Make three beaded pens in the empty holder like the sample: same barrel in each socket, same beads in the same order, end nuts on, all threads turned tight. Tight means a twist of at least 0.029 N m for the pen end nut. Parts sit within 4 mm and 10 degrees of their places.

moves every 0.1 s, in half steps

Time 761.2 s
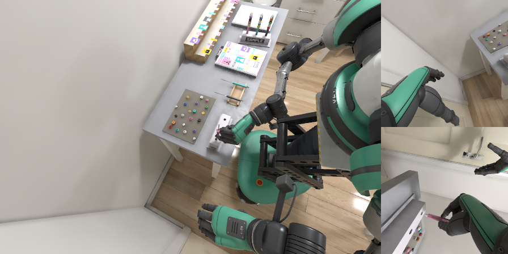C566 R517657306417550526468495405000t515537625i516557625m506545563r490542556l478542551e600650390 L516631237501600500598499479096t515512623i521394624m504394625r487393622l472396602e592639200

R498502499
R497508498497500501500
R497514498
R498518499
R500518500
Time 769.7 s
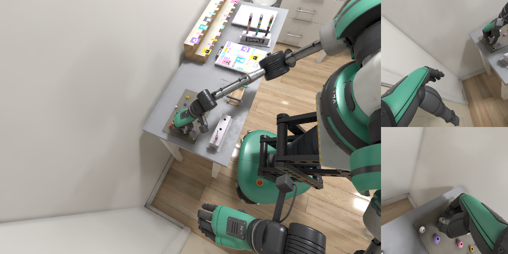C566 R480680318500600491400500495005t515533625i515561626m507544574r490540566l478539560e575641372 L516631237501600500598499479096t515512623i521394624m504394625r487393622l472396602e592639200

hold
Rt501505498i501494498r500500499l501500499
Rt501507498i501493497m500500497r500500497l501500497
Rt501509497i501492497
Rt500509498m500500497r500500497l501500497
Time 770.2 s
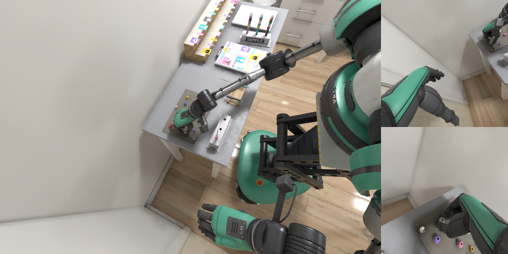C566 R480680318500600491400500495003t515533624i516558626m507544571r490540564l479539557e575641372 L516631237501600500598499479096t515512623i521394624m504394625r487393622l472396602e592639200

R500500500t500508498m500500497r500500497l500500497
hold
R500498500m500500497r500501498l500501498
R500486500
R503470499
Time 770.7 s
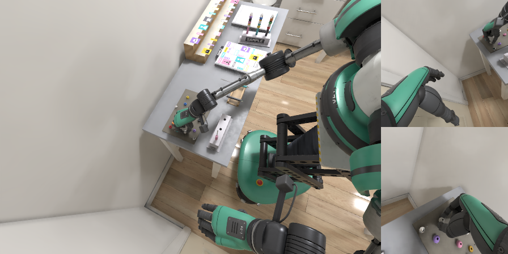C566 R480678318500600491400500495003t515534624i516559626m507544568r490541560l479540554e575641372 L515631237501600500598499479096t515512623i521394624m504394625r487393622l472396602e592639200

R508456498m500500498r500501498l500501499
R519448495
R534436490
R546428485e498494515
R553422481e488482528
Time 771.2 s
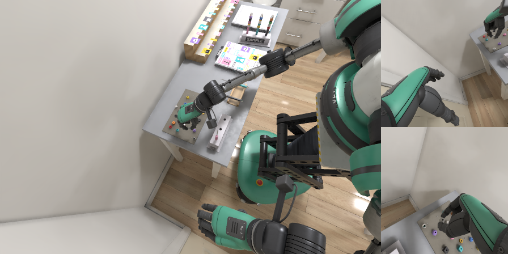C566 R488663316500600491400499495003t515534624i516559626m507544566r490542559l478541553e574640374 L516631237501600500598499479096t515512623i521394624m504394625r487393622l472396602e592639200

R556420480e484478523
R555420482e481474521
R555420482e476466521
R559422479501498498500e469456526
R562430478e475464515
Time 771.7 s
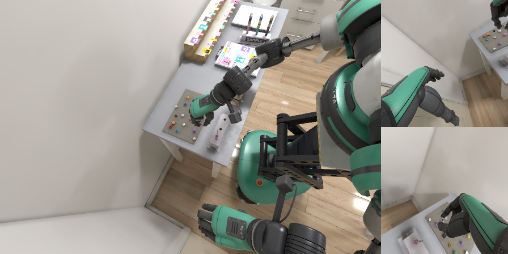C566 R502643311499600491400499495003t515534624i516559626m507544566r490542559l478541553e569633380 L516631237501600500598499479096t515512623i521394624m504394625r487393622l472396602e592639200

R567452477e484478507
R568474475e490482508
R552496482e497490510
R532510489e501500505
R515520495
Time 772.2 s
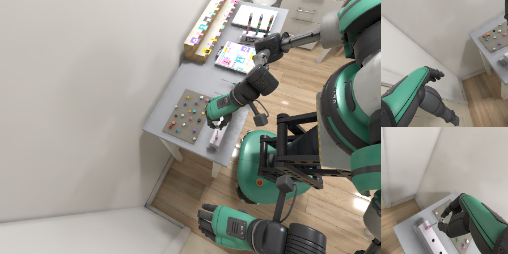C566 R515639306500600491400499495003t515534624i516559626m507544566r490542559l478541553e568629383 L516631237501600500598499479096t515512623i521394624m504394625r487393622l472396602e592639200

R505520499
R500514500
hold
hold
hold
R498502499
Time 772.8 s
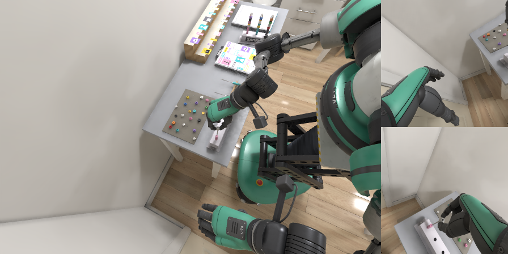C566 R515642306500600491400500494003t515534624i516559626m507544566r490542559l478541553e569631383 L516631237501600500598499479096t515512623i521394624m504394625r487393622l472396602e592639200

R498504499
R498506499
R500506500
R500508500
R500508500
